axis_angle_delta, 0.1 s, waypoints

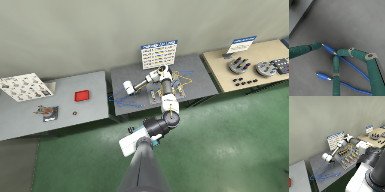R 479 -170 15, -1 -27 -96, 3 96 -27, 30, tips 0 -47 200, 8 3 200, -8 3 200. Base. Head -28 69. Camera 27 -33 1140, 32 -16 -93, -46 -89 0

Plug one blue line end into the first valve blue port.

position: 0.0 0.0 0.1; gripper: 1.6; thumb: 0.0 0.0 0.0; index: -0.5 -0.1 -0.2; middle: 0.4 -0.1 -0.1
base: 0.0 0.0 0.0
head: 0.2 0.0
